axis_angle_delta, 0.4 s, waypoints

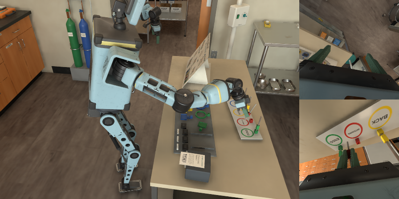R 674 -422 100, 45 -24 -86, 46 89 -1, 12. L 337 401 245, 8 22 -97, -6 97 21, 110. Base. Camera -61 -1327 992, 16 78 -60, 98 -20 -1

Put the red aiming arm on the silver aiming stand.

right position: 4.1 1.5 -0.5; rotation: -0.25 -0.62 0.74 19.4; gripper: 0.0
left position: 0.0 0.0 0.0
base: 0.0 0.0 0.0
